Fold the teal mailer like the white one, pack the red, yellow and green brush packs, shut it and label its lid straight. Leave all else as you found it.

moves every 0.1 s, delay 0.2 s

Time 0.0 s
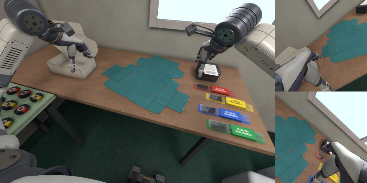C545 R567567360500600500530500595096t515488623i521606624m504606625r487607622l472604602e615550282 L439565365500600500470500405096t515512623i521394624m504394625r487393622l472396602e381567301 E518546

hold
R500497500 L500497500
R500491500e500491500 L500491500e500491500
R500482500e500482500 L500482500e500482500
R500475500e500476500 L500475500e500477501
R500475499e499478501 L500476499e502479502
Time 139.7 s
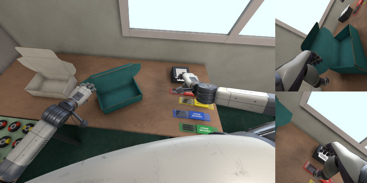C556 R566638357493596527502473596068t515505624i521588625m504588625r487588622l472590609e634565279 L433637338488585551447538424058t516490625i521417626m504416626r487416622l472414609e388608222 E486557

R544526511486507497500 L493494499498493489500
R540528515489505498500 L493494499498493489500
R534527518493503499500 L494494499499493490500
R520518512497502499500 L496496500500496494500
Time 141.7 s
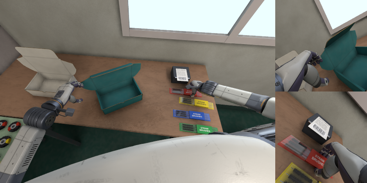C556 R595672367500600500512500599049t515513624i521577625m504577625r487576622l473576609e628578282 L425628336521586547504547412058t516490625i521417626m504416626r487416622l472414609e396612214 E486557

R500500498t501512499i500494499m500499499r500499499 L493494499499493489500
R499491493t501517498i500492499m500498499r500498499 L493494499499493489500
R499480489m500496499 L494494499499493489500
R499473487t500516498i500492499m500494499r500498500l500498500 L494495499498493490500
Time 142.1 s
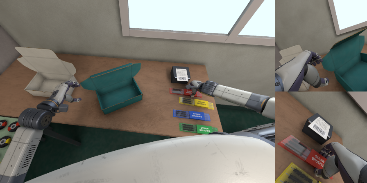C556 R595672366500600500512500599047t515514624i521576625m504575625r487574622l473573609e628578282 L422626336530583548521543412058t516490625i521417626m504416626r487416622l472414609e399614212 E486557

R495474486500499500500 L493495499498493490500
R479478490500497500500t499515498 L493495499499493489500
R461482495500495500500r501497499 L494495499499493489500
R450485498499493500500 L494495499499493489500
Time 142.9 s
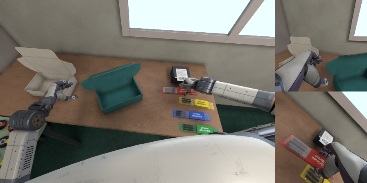C557 R575655359501600500502500600045t515515624i521575625m504575625r488574621l473571609e630573282 L417621335545572553550528418058t516490625i521417626m504416626r487416622l472414609e407619211 E486557

R447488498500492501500e479525517 L493495499499493489500
R446493498500492500500e475529517 L494495498499493489500
R444498498500492500500e469532518 L494495499499493490500
R444500498500492500500e466530518 L497498499499496494500
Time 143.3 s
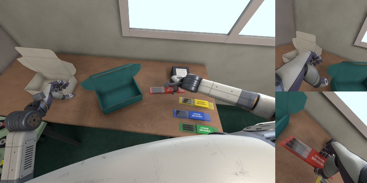C556 R553649358500600500492500600045t515515624i521575625m504575625r488574621l473571609e623584287 L415618335550566556563517424058t516490625i521417626m504416626r487416622l472414609e411621211 E486557

R445500498500493500500r500498500 L499499500
R444500498500493501500
R443500498500492501500 L500500500
R444500499500492500500
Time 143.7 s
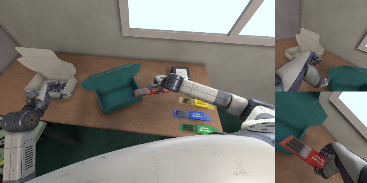C557 R529649357500600500480500598045t515515624i521575625m504575625r488574622l473571609e609597295 L413617334553561559569510428058t516490625i521417626m504416626r487416622l472414609e414623212 E486557

R445500499500492500500e457515519
R444500498500492500500e456511519
R443500498500492500500
R444500498500492500500
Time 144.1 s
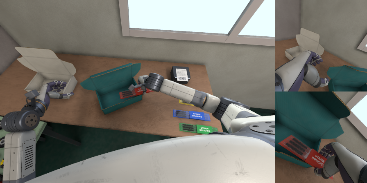C556 R505649357500600500469500595045t515515624i521575625m504575625r488574622l473571609e591606302 L413617334553561559569510428058t516490625i521417626m504416626r487416622l472414609e414623212 E486557

R448499498500493501500
R468499499500496501500
R489500500
hold
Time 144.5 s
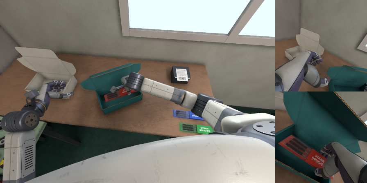C557 R482649355500600500458500591045t515515624i521575625m504575625r488574622l473571609e572609308 L413617334553562559569510428058t516490625i521417626m504416626r487416622l472414609e414623212 E486557

Rt498515498m501495499
hold
hold
R499514502
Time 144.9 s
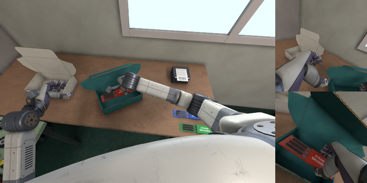C556 R479649355500600500457500590045t515515624i521575625m504575625r488574622l473571609e569609309 L413616334553561559569510428058t516490625i521417626m504416626r487416622l472414609e414623212 E486557

R500528504
R499535504e497505495
R499535504
R500529504
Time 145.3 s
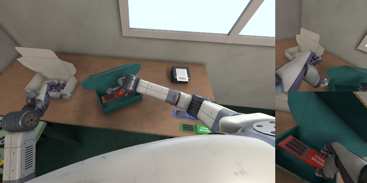C556 R479654356500600500457500590045t514515624i521575625m504575625r488575622l473571609e568611307 L413617334553561559569510428058t516490625i521417626m504416626r487416622l472414609e414623212 E486557

R500523502
R500518500t501516498
R500515499
R500509500
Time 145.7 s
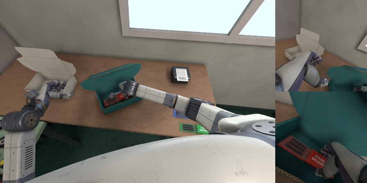C557 R478667358500600500457500590045t514515624i521575625m504575625r488575622l473571609e567613305 L413617334553561559569510428058t516490625i521417626m504416626r487416622l472414609e414623212 E486557

hold
hold
hold
Rt500508499i500496499m500498499r500499500
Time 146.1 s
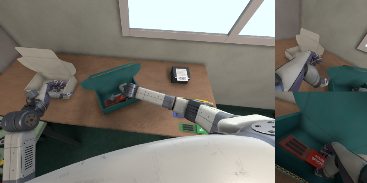C556 R478671358500600500457500590045t515515624i521575625m504575625r488575622l473571609e566614304 L413616334553561559569510428058t516490625i521417626m504416626r487416622l472414609e414623212 E486557

Rt499500500i500499500m500499500r500499500
Rt500498500i500502500m500502500r500502500l500502500
Rt500496500i500504500m500504500r500505500l500505500
Rt500491500i500512500m500512500r500513500l500515500
Rt500489500i500515500m500515500r500512500l500517500
Rt500490500i500513500m500514500
Rt500498500i499509500m500511500
